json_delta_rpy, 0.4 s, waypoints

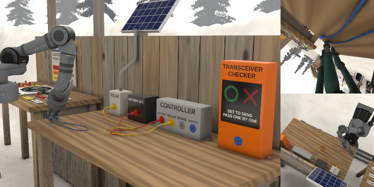R 378 95 39, 11 78 -62, -8 -61 -79, 27. Base. Camera -397 -1595 452, 63 76 -16, 77 -64 0

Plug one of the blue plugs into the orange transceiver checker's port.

{"arm": {"position": {"x": 10.7, "y": 14.9, "z": -20.8}, "rotation": {"roll": 0.0, "pitch": 0.0, "yaw": -0.5}}}
